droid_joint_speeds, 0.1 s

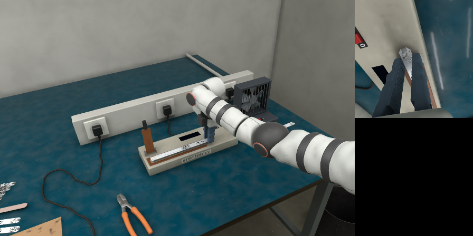R joints 63 28 35 11 -96 -75, 519 -458 59, 5 -4 -100, -79 61 -7, 17. Torso joints 662. Camera 232 224 637, 44 -71 -55, -87 -48 -7

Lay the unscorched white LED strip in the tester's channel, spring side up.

[-0.07, 0.00, 0.03, 0.03, 0.03, 0.01, 0.90, 0.019]
